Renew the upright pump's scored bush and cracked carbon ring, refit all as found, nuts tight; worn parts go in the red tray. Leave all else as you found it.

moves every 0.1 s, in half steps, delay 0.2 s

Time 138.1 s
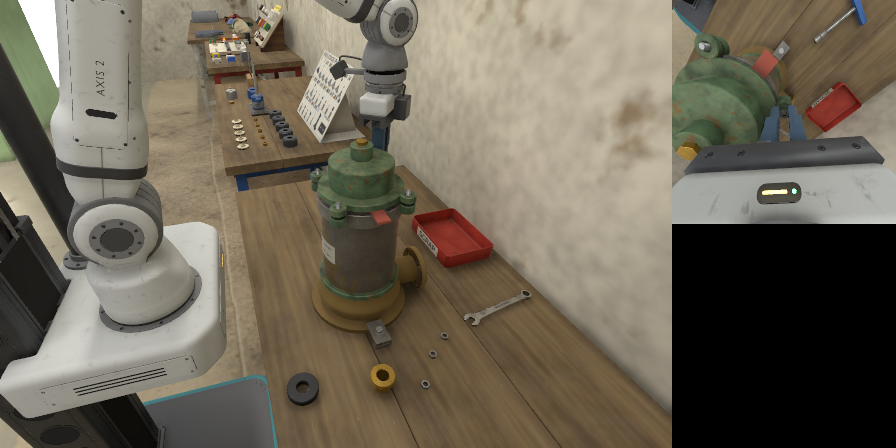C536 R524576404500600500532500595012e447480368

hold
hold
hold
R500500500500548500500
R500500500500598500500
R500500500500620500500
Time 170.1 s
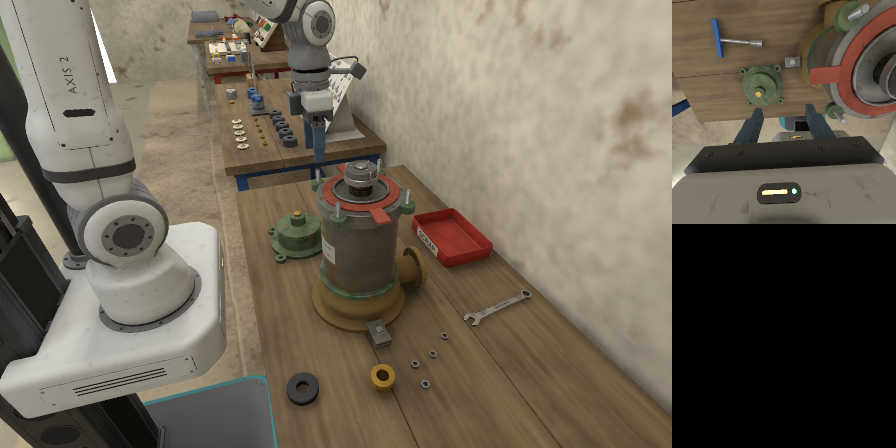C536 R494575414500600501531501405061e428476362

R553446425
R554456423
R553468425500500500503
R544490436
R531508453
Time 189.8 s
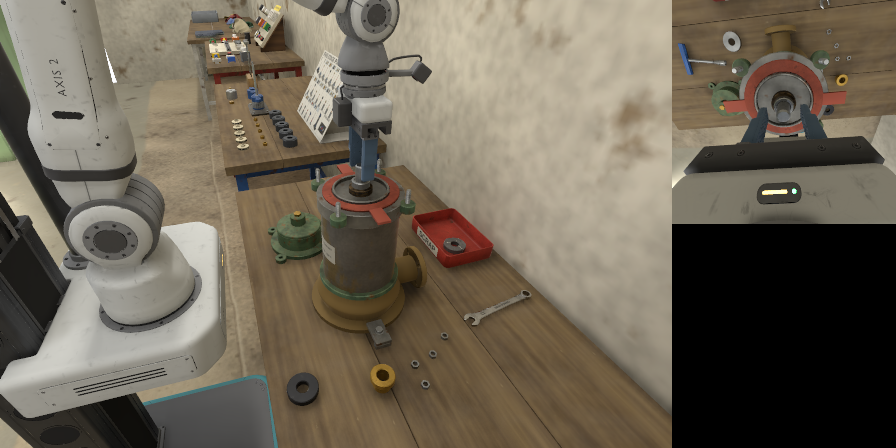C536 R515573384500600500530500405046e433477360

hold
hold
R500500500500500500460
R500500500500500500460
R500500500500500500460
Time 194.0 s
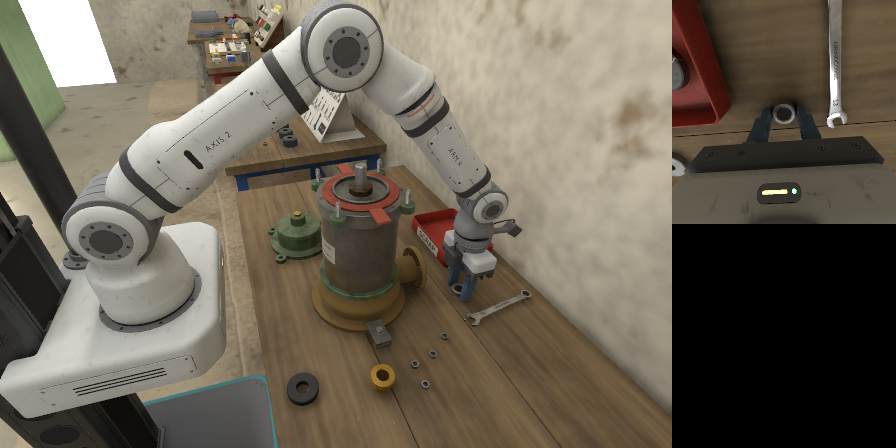C536 R570646387500600500531500405041e505522374

hold
hold
R500480500
R502458501
R501430506
R500412507500500500503
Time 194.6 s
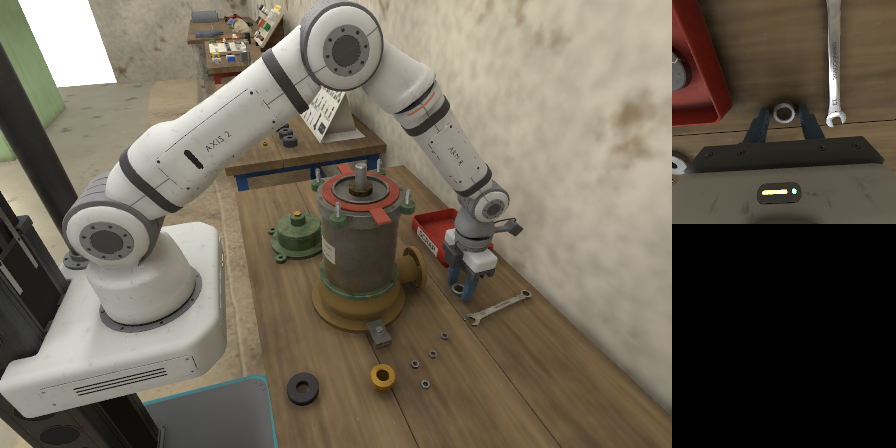C536 R570644387500600500531500405043e505521373

R496400509
R489394511500500500504
R480392510
R471394508
R464398505
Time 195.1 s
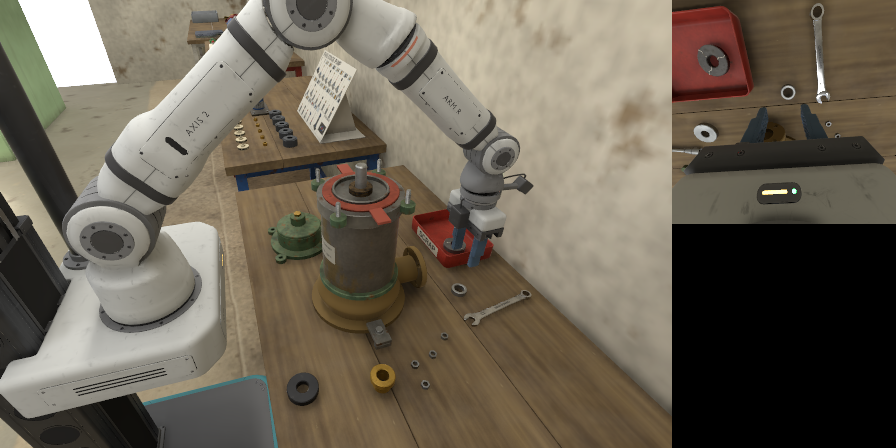C536 R569620389501600500530500405047e495509373

R458400503
R449402501
R443406499500500503504
R436410499
R432414496499500502504
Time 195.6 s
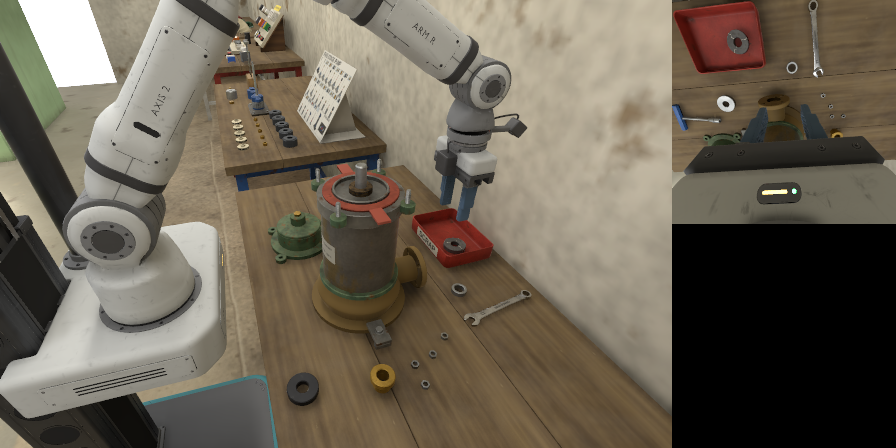C536 R557593390501600500530500405047e478494370

R425418493500500500500
R422424490
R417428490
R415434490
R411442487
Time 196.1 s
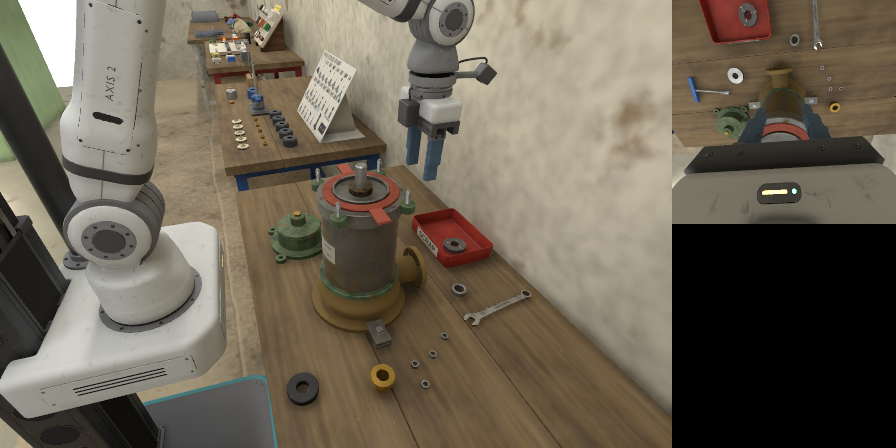C536 R538572388501600500530500405053e456482366

R413452486499500502503
R426470488
R445492490
R469512494
R490522497
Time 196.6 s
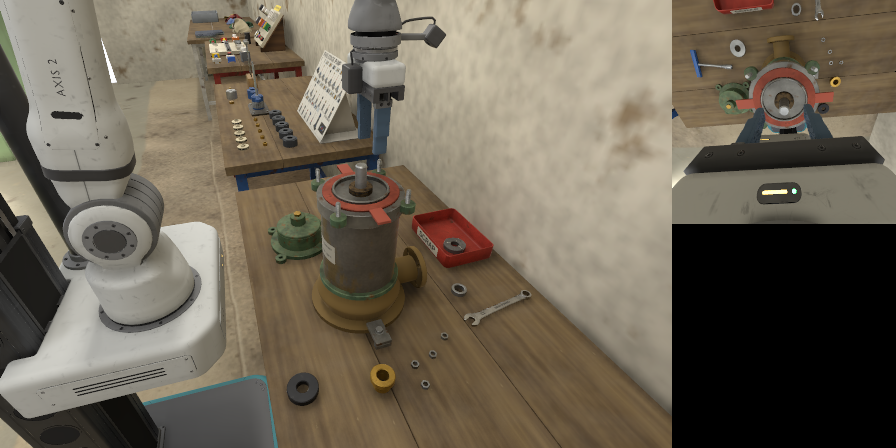C536 R517560385501600500530499405056e432476360

R500516500
hold
hold
R500500500
hold
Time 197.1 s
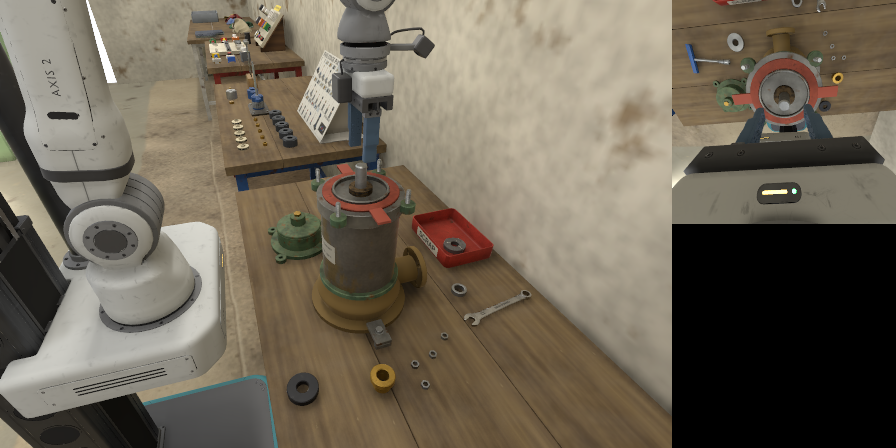C536 R514563384500600500530500405056e430476359

hold
hold
R500516500
R500534500
R498552499
R498558499
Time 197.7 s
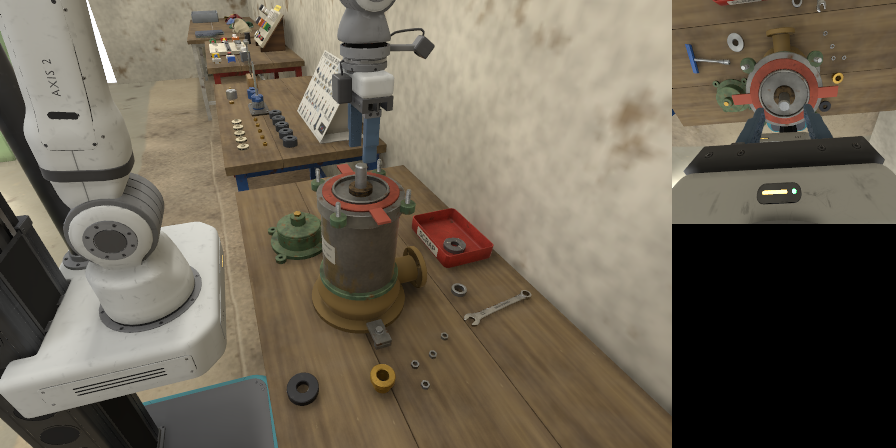C536 R514564384500600500530500405056e430476359

R498552499
R500540500
R500530500
R498524499
R500514500
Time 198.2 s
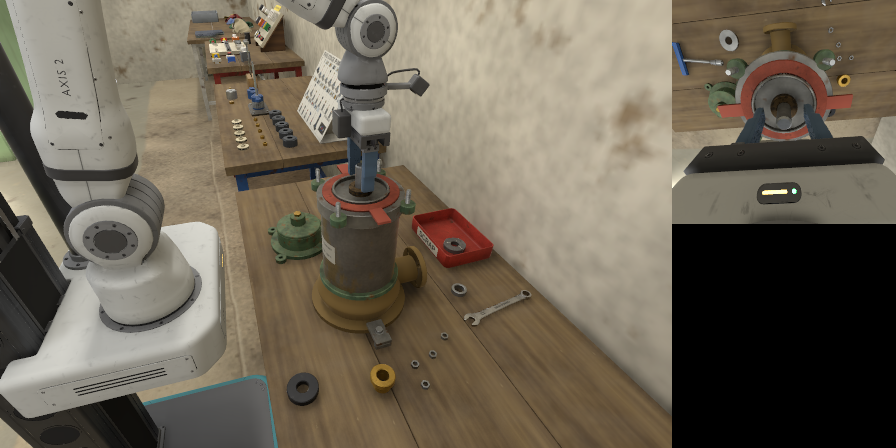C536 R515577384500600500530500405056e435477361

hold
hold
R500498500500500500460
R500498500500500500460
R500500500500500500460
hold
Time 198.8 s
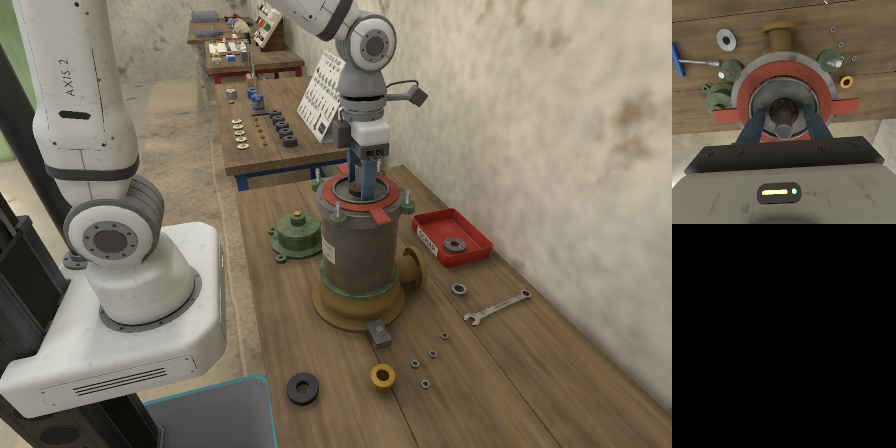C536 R514580384500600500530500405056e436477361

R498500499500500500460
R500500500500500500490
R500500500500500500490
R500500500500500500490
hold
hold
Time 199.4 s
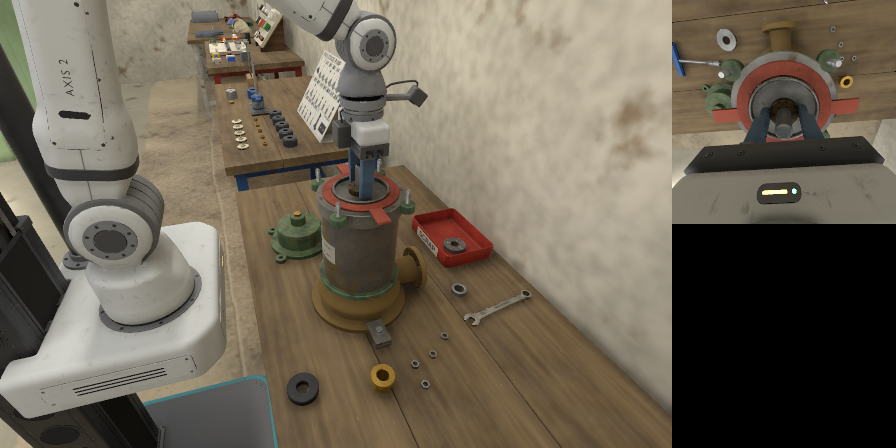C536 R514580384500600500530500405041e436477361

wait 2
R500480500
R500460500
R500444500
R500438500
R502436501
R502436501
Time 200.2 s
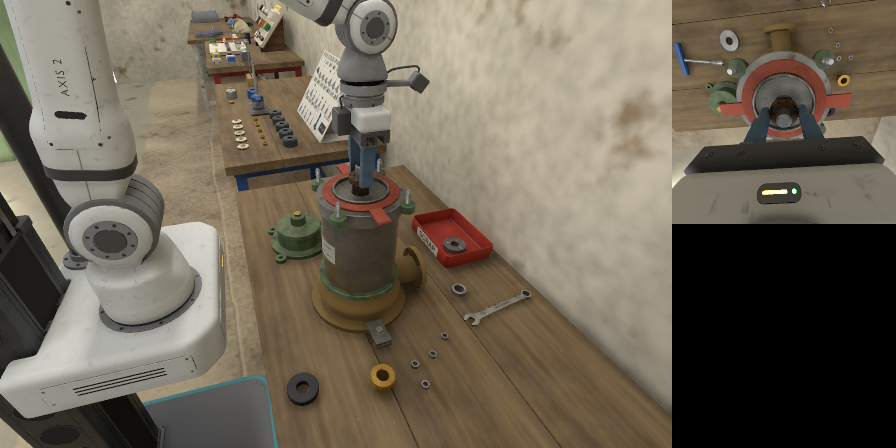C536 R514573384500600500530500405041e433477360

R508442506
R519450515
R540474533
R561498552
R573524563
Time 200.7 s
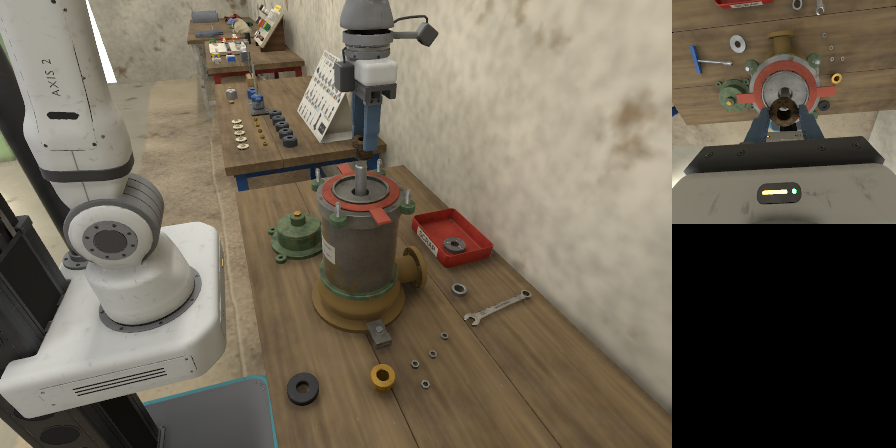C536 R516558386500600500530500405041e430476360

R576538566
R573548566
R573554566
R570560566
R567562564
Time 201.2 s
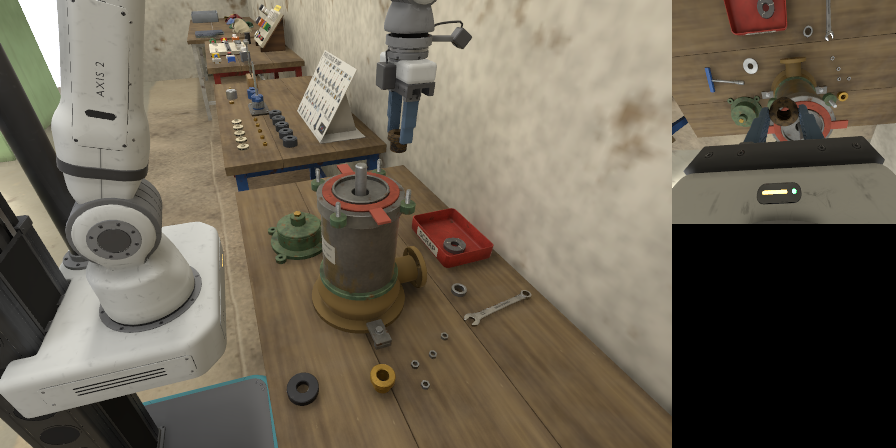C536 R534564401499600499530499405041e451481368

R565564563
R564568561
R562570560
R561572559
R556576558
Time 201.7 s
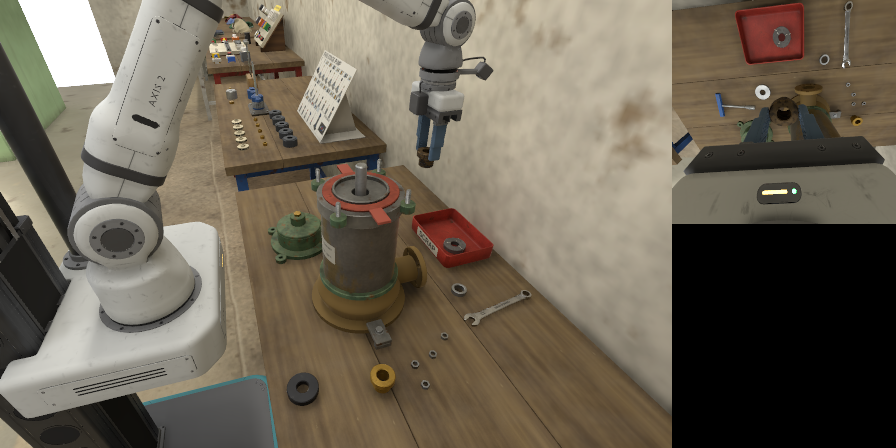C536 R551580418499600499530499405041e472492380

R553578559
R551580555
R548582549
R537580541
R527570531
